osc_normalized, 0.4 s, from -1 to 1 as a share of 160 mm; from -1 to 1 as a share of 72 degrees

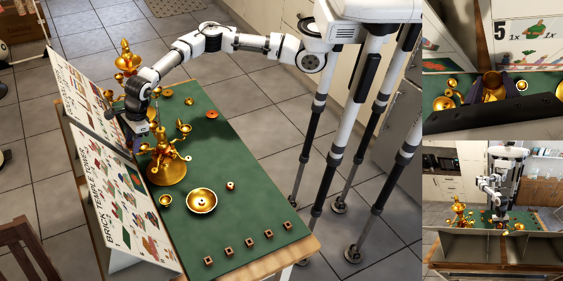R 857 256 161, 21 15 -96, 59 -81 0, 40. Base. Camera 577 1128 1058, 1 -71 -71, -100 -1 -1

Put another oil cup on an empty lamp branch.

[0.000, -0.001, 0.006, 0.001, 0.005, -0.001, -0.01, 0.000, 0.000, 0.000]
